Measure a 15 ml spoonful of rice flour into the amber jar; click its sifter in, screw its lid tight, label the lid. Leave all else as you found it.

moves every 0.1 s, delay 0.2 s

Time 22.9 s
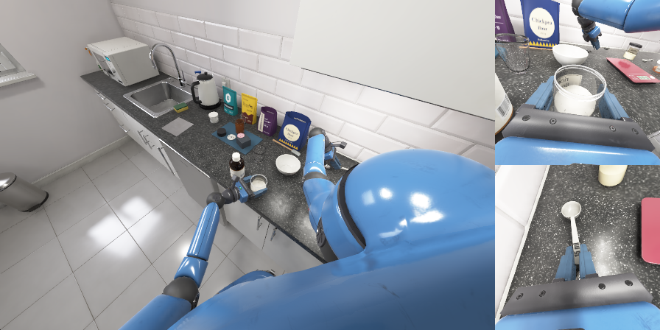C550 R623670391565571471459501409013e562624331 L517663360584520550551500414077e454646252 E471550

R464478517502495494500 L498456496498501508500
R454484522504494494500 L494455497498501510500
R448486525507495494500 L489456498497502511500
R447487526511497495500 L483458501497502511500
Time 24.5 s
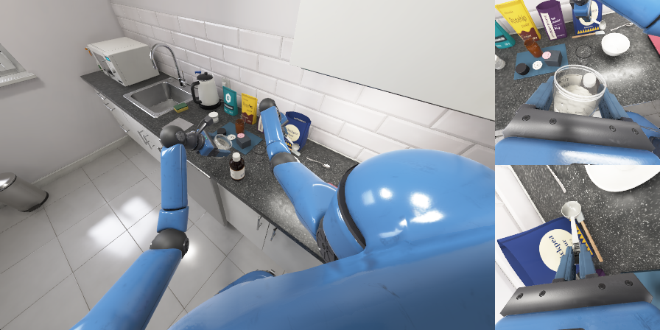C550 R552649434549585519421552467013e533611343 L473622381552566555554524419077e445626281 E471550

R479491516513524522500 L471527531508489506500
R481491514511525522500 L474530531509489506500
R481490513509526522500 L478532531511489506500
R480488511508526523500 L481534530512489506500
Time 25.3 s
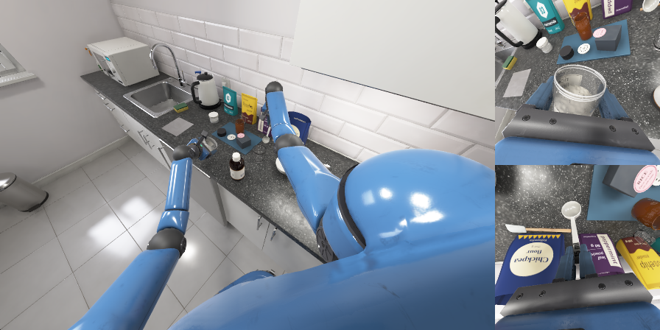C550 R533641447505596528413490548013e536597351 L450649409518554582568553450077e444626281 E471550

R476486502497526523500 L497522514509493503500
R473487498494526523500 L499513509506495502500
R468489492491525522500 L500506504
R462491487488523521500
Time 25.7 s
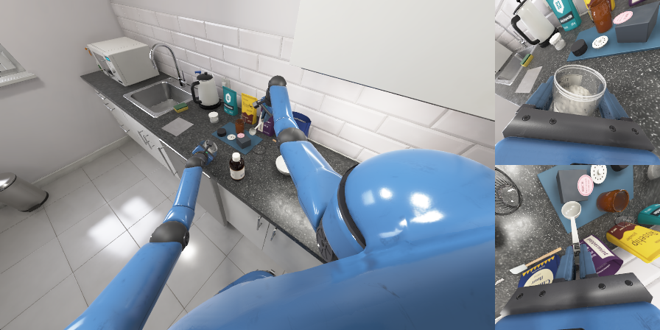C550 R523635448482594528447467578013e537592353 L447661417504542591570564467077e446622284 E471550

R457496479485519518500
R454502471484515515500
R454509464484510509500
R456514460485504505500
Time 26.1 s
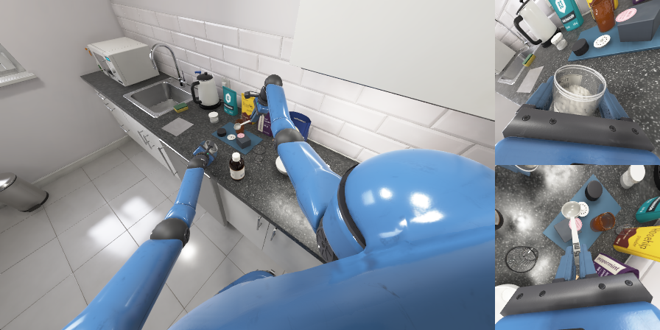C550 R505633442462591518485474595013e535592353 L447662418503541591570565469077e446620286 E471550

R462516460487500501500
R470516463490497499500
R479512472493497499500
R487508482496498499500
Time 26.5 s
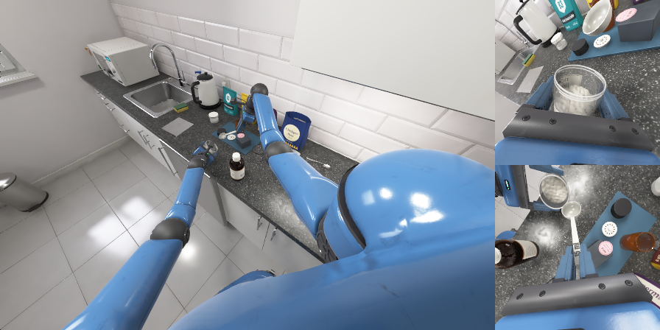C550 R487639425458591502491494599013e528602348 L447662418503541591570565469077e447620286 E471550

R494503491498498499500
hold
hold
hold
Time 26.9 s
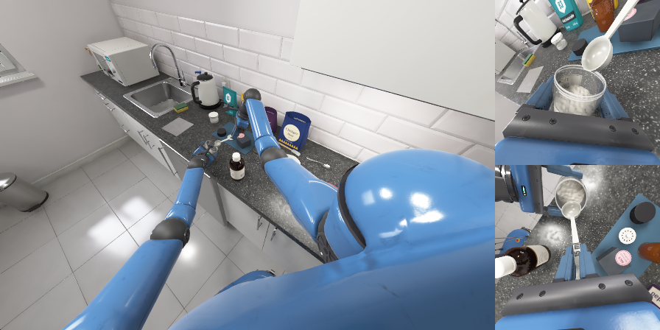C550 R482642418460591495488500599013e524606345 L447662418503541591570565469077e446620286 E471550

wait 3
R501499499
L500499499
hold
R500499499
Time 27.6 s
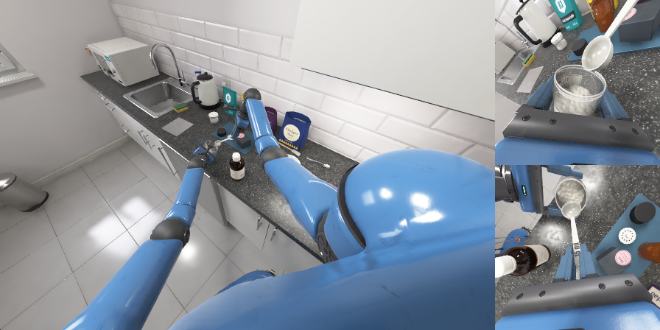C550 R482642418460591495488500599013e524606345 L447662418503541591570565469077e446620286 E471550

hold
hold
R496501500500500498500
R490502500501500495500
R484504500501500490500
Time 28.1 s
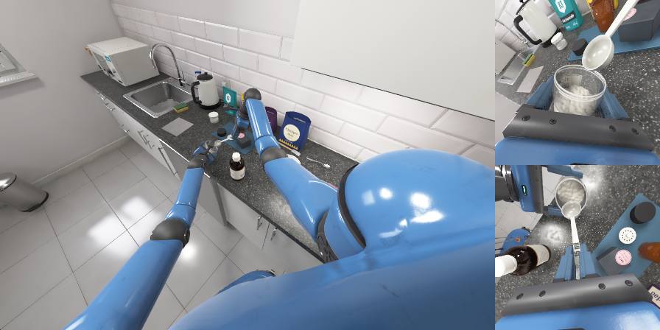C550 R482642418460591495488500599013e524606345 L447662418503541591570565469077e446620286 E471550

R480508498501500487500 L500499499
R479510497502500488500
R480513497502500490500
R482514498501500494500
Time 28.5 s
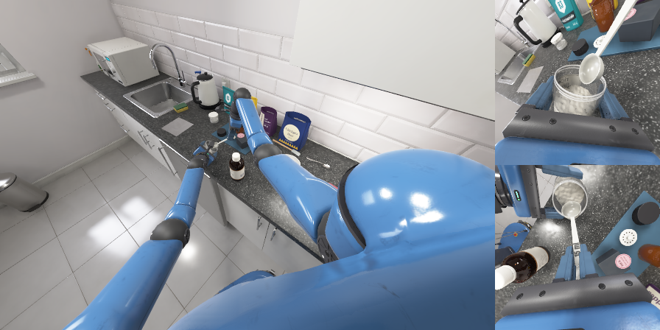C550 R476644418472596496488501599013e517602345 L447662417503541591570565469077e446620286 E471550

R485513498501500497500
R488510498
R490506498500500502500
R490501498499500506500
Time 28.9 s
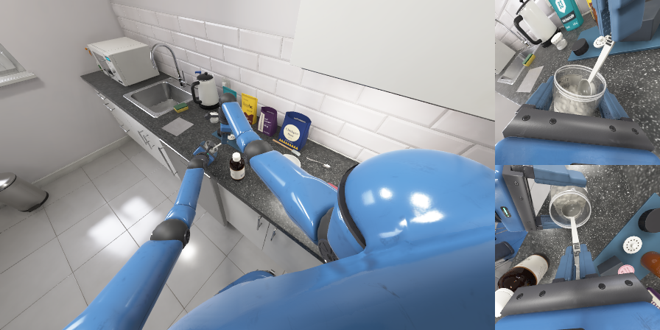C550 R469650417482598497488500599013e510598344 L447662417503541591570565469077e447620286 E471550

R491498499499500509500
R493498499499500511500
R495499498499500512500
R497496498499500507500
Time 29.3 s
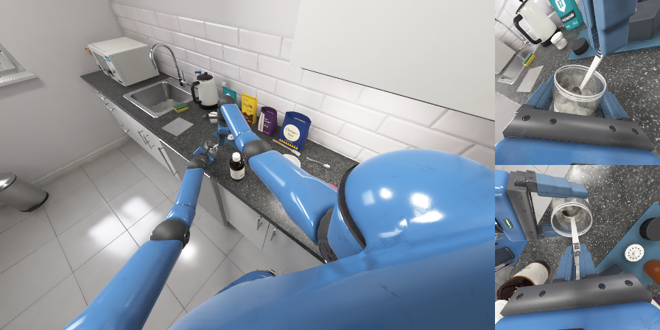C550 R464651416475597497488500599013e510598344 L447662417503541591570565469077e447620286 E471550

R499491499500500500500
R500487499500500494500
R500485499501500491500
R500484500502500490500
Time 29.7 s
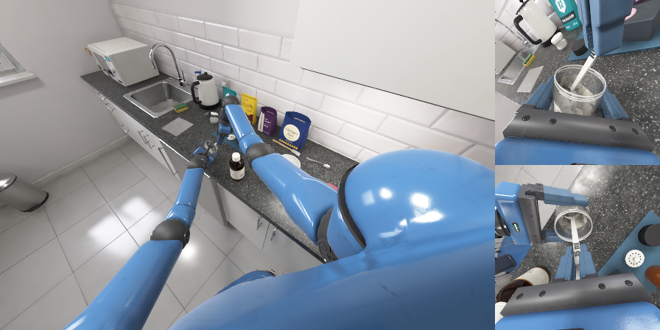C550 R462649416467594496488500599013e511600344 L447662417503541591570565469077e446620285 E471550

R499485500501500490500
R499485499501500489500
R500485499502500489500
R500486500501500491500
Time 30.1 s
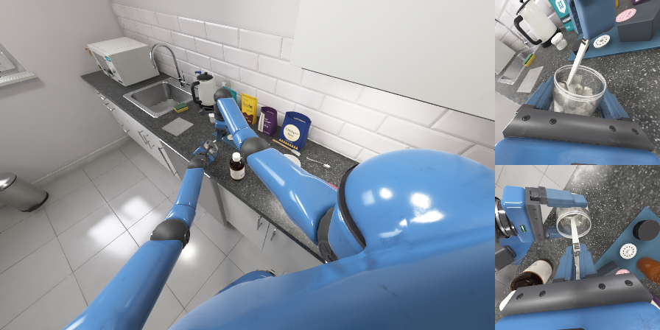C550 R462643416481598498488500599013e507593345 L447661417503541591570565469077e447620286 E471550

R502486500501500492500
R504487500501500495500
R507489500500500498500
R508489501500500499500
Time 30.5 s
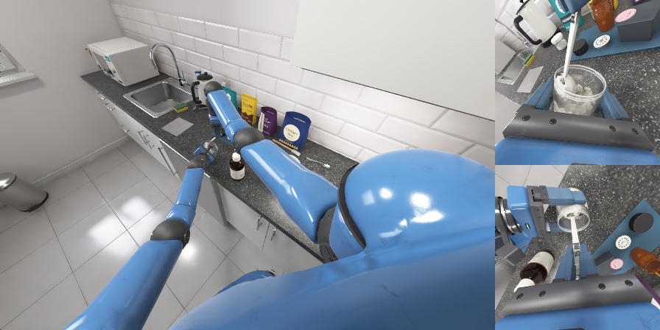C550 R463637416496600499488500599013e502585345 L447662417503541591570565469077e447620286 E471550

R508490501
R506490500
R505490500500500501500
R506493500499500504500
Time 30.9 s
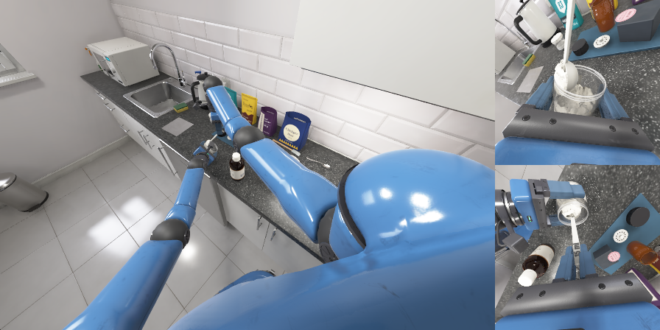C550 R466633416499600500488500599013e502585346 L447662417503541591570565469077e446620286 E471550

R508498501499500507500
R511504501499500511500
R512510501498500515500
R513512501498500517500
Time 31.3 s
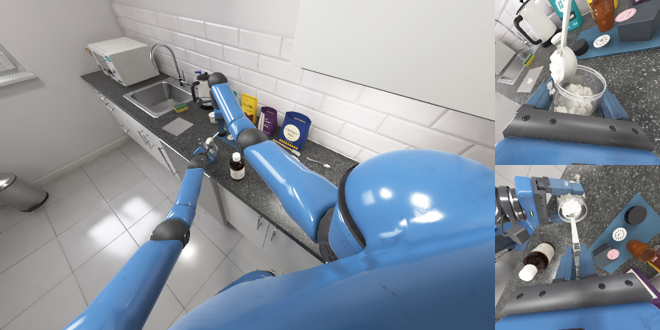C550 R468630417494600499488500599013e506588346 L447662417503541591570565469077e447620286 E471550

R513512501498500517500
R512512501498500517500
R511511501498500517500
R511510501498500516500
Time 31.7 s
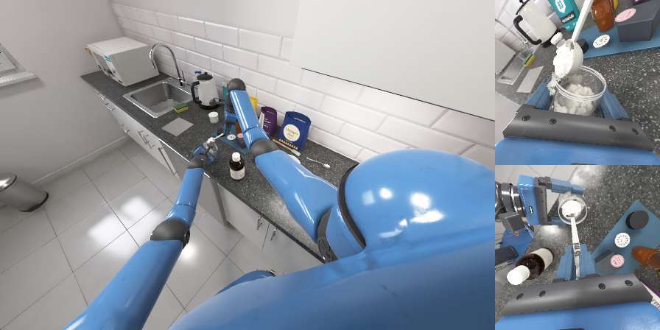C550 R474635417469595496488500599013e516600346 L447662417503541591570565469077e446620285 E471550

R512509501498500516500
R511509501498500517500
R511509500498500516500
R509507500498500513500
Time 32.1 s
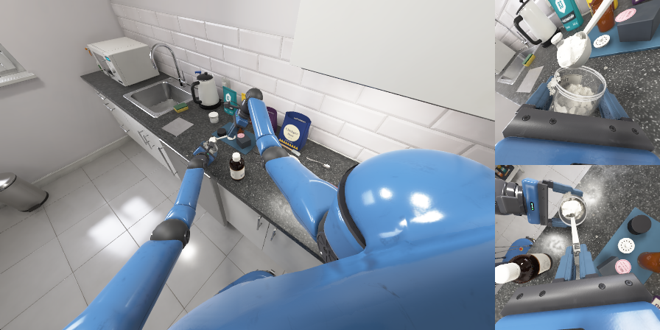C550 R479640418447584494488500599013e526606345 L447662417503541591570565469077e447620286 E471550

R506505500499500510500
R503501500
hold
hold
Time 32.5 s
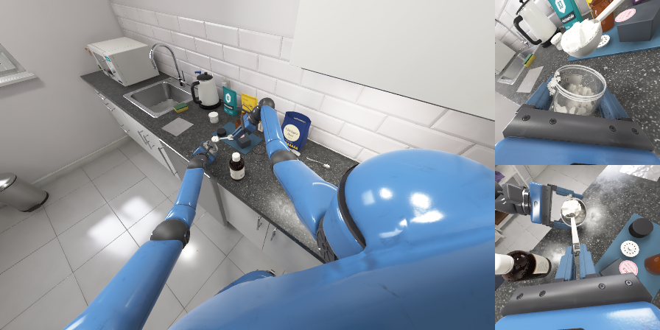C550 R483643418430571492488500599013e533610344 L447662417503541591570565469077e446620286 E471550

hold
hold
hold
hold
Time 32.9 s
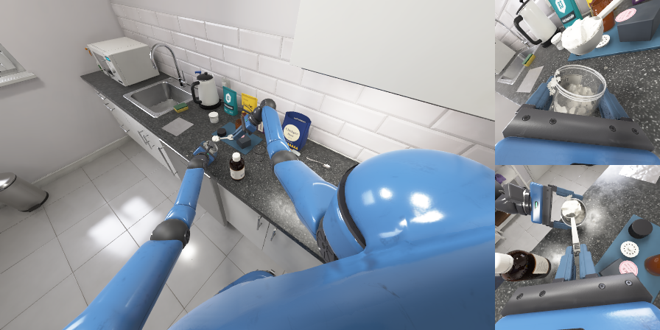C550 R483643418430571492488500599013e533610344 L447662417503541591570565469077e447620286 E471550

hold
hold
hold
hold
hold
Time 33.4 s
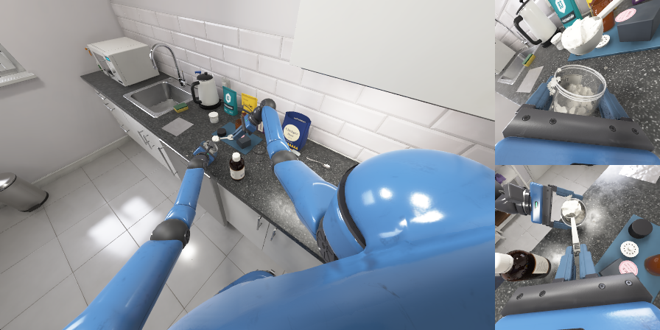C550 R483643418430571492488500599013e533610344 L447662417503541591570565469077e446620286 E471550

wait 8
L496494497501500499500
L492489494501500497500
L487483488501501495500
L483478480501503493500
L485476470500506490500
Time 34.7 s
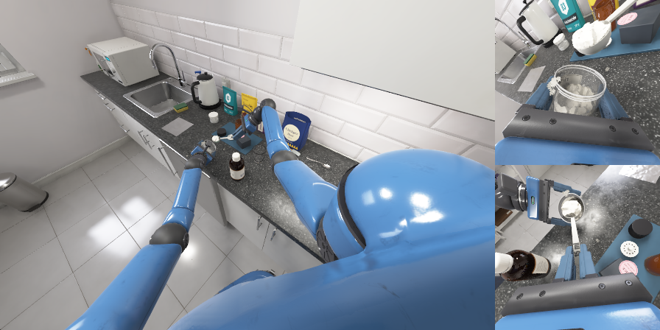C550 R483643418430571492488500599013e533610344 L445659416504540591572563469077e445623283 E471550

L491478463498508488500
L500484457496512487500
L508491453495515487500
L517497452494516488500
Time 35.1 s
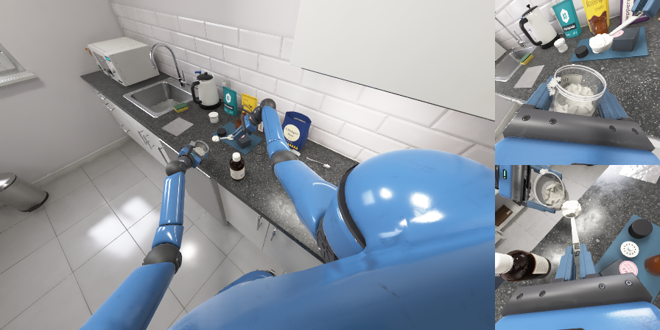C550 R483643418430571492488500599013e533610344 L440649402519540590577550461077e440634272 E471550

L523502453493517488500
L529506455493518489500
L533509458494518489500
L536511461495517490500
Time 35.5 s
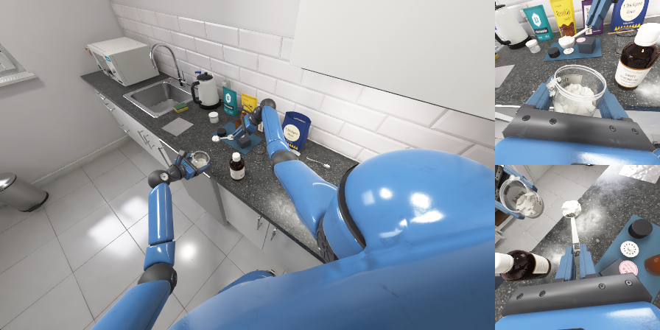C550 R483643419430571492488500599013e533610344 L447648381547542577572531439077e437641260 E471550

L538511464495516491500
L542512467495514491500
L544513471496513491500
L546512477497512492500
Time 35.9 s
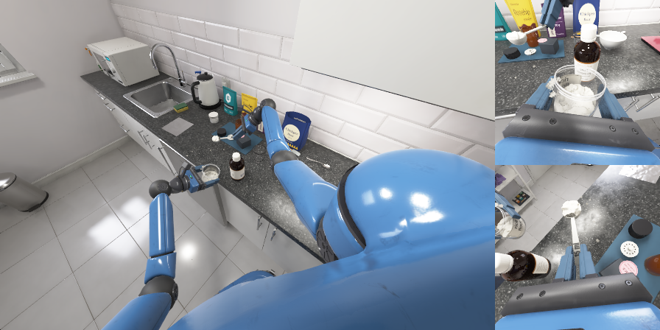C550 R483643418430571492488500599013e533610344 L463653364570539560559516421077e439645253 E471550

L547510482498510493500
R500500500 L548510487499507493500
L548509493499504493500
L548506500500502494500
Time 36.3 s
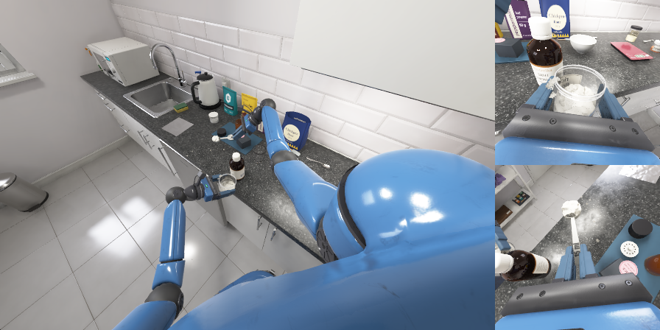C550 R483643418430571492488500599013e533610344 L484658355583532546546507412077e443647249 E471550

L547505505501499494500
L544504510500497494500
L540505513500495495500
L530508513501495497500
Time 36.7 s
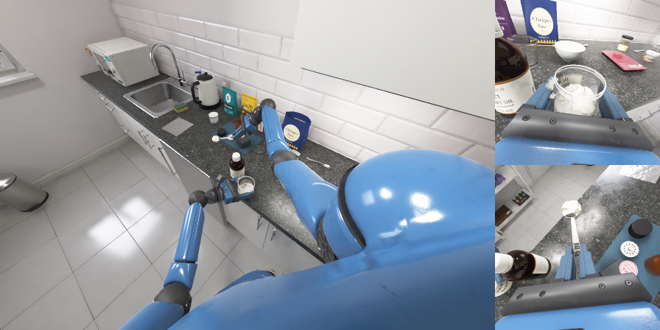C550 R483643419430571492488500599013e533610344 L505661355586523544545502411077e449647249 E471550

L520512510501496498500
L509513506
L502513502
L500508501500499500500
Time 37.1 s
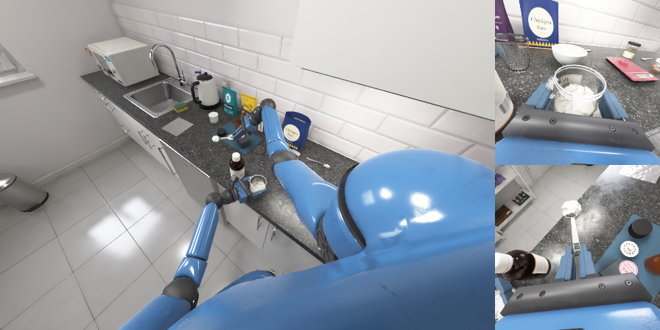C550 R483643419430571492488500599013e533610344 L517666360585519550550501414077e453646252 E471550

L500504500500499500517
hold
hold
hold
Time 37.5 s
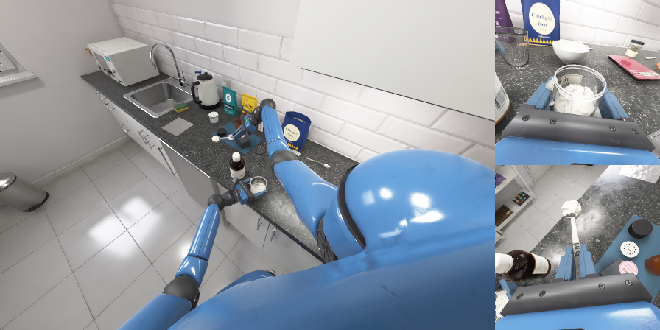C550 R483643419430571492488500599013e533610344 L518669360584519551551501414077e454645253 E471550

hold
hold
hold
hold
